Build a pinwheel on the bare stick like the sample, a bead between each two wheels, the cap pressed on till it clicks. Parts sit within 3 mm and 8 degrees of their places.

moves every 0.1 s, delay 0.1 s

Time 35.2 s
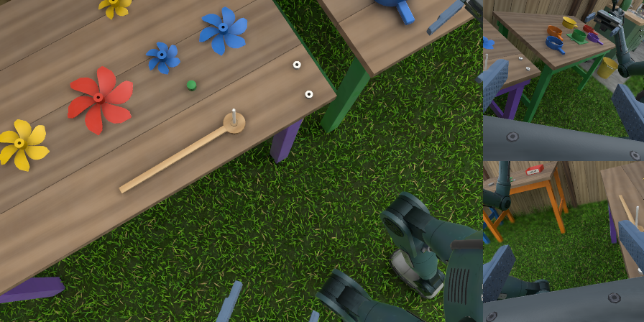C578 R592708337425518437436502577110e674751336 L511695236537516591592484466110e522750160

hold
L497500502502498500500
L492500505504494501500
L487500509507491502500
L483501512510488503500
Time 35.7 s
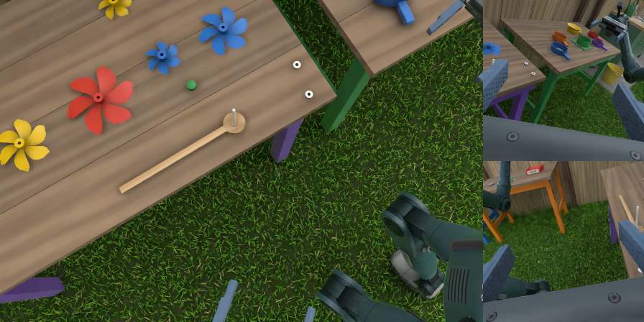C578 R592708337425518437436502577110e674751336 L509695237532513594594486470110e523751161

L480501514512485504500
L479500514512484504500
L479500514512485503500
L480501514511485503500
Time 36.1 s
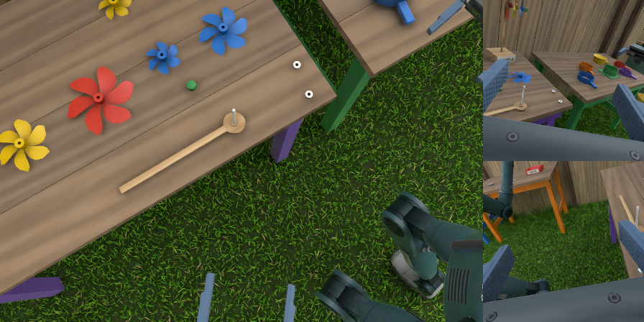C578 R592708337425518437436502577110e674751336 L501695243511497599599495489110e528759166

L480501514511485503500
L480501514512485503500
L482501511510487503500
L486501509508490502500
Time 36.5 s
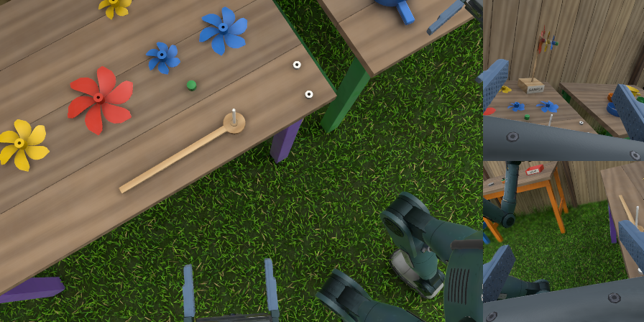C578 R592708337425518437436502577110e674751336 L492695249490480597599499510110e535767173

L492501505505494501500
hold
L500500500
hold
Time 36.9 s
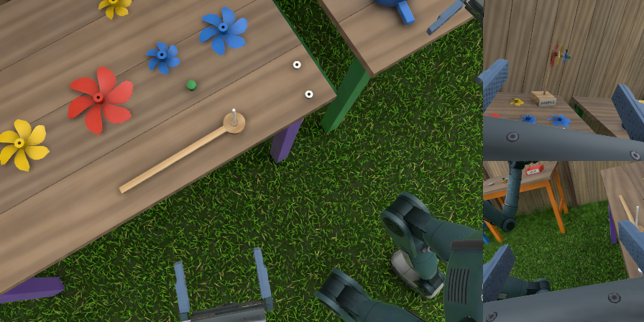C578 R592708337425518437436502577110e674751336 L490695251483474595598500517110e539770178

hold
B501501499
B503505496
B506509491
B510514487
B514518482
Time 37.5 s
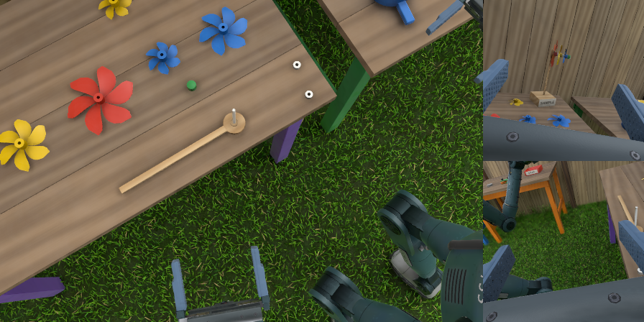C578 R592708337424518438437502577110e673751334 L488695252484474595599500516110e536770178

B516522479
B519526475
B521529472
B523532470
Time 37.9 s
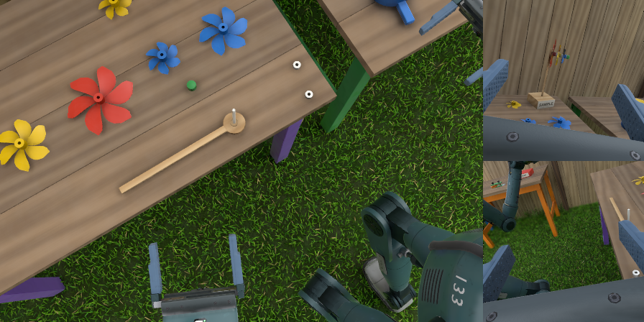C578 R587708336420518442442502581110e668751329 L479695258490474596599500510110e522770181

B525534468
B526535466
B528537464
B528537464
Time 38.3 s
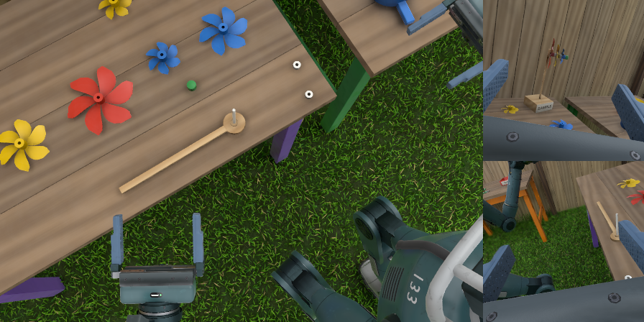C578 R580708336415518450450502586110e660751321 L464695268499474597600500500110e501770188

B528537464
B527536465
B526535466
B525533468
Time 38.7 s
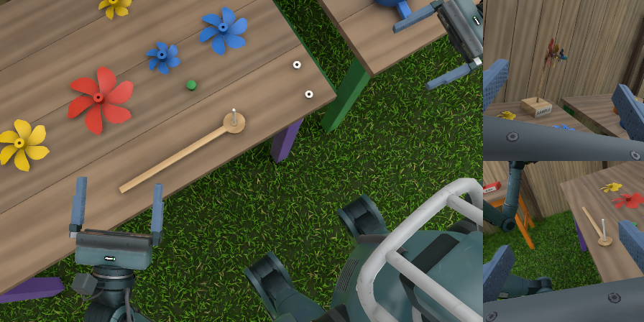C578 R572708336410518460459502591110e650751313 L450695282510474596599500490110e477770198

B523531470
B521529472
B518526475
B516522479
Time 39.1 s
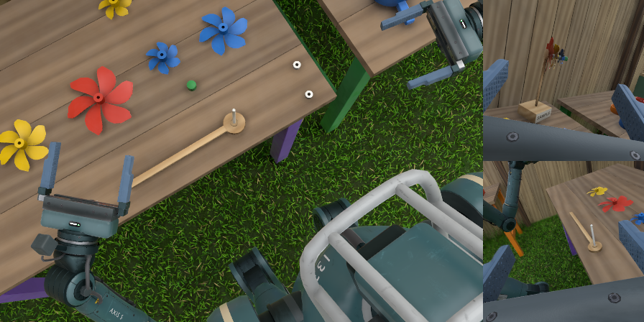C578 R566708337407518468468502595110e641751306 L439695294519474595598500481110e458770208

B513517484
B510513487
B506509491
hold
